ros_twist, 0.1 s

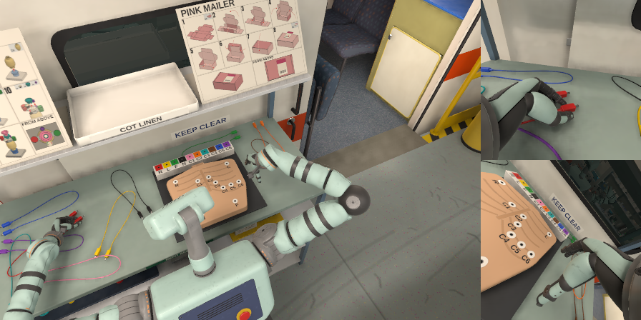R 440 -316 132, 0 0 -100, 100 0 0, 81, tips 13 -10 103, 18 89 104, 3 90 105. L 619 369 10, 34 -69 -64, -90 -43 -1, 6, tips 14 -26 105, 14 -53 106, 5 -37 63. Base. Camera -223 49 1096, 58 -27 -76, -44 -90 -2

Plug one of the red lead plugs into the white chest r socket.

right_twist: {linear: {x: 0.000, y: 0.000, z: 0.000}, angular: {x: 0.00, y: 0.00, z: 0.00}}
right_gripper: {position: 0.081}
right_thumb: {thumb_x: 0.000, thumb_y: 0.000, thumb_z: 0.000}
right_index: {index_x: 0.000, index_y: 0.000, index_z: 0.000}
right_middle: {middle_x: 0.000, middle_y: 0.000, middle_z: 0.000}
left_twist: {linear: {x: 0.000, y: 0.000, z: 0.000}, angular: {x: 0.00, y: 0.00, z: 0.00}}
left_gripper: {position: 0.000}
left_thumb: {thumb_x: 0.000, thumb_y: 0.000, thumb_z: 0.000}
left_index: {index_x: 0.001, index_y: 0.027, index_z: 0.003}
left_middle: {middle_x: 0.000, middle_y: 0.000, middle_z: 0.000}
cmd_vel: {linear: {x: 0.000, y: 0.000}, angular: {z: 0.00}}
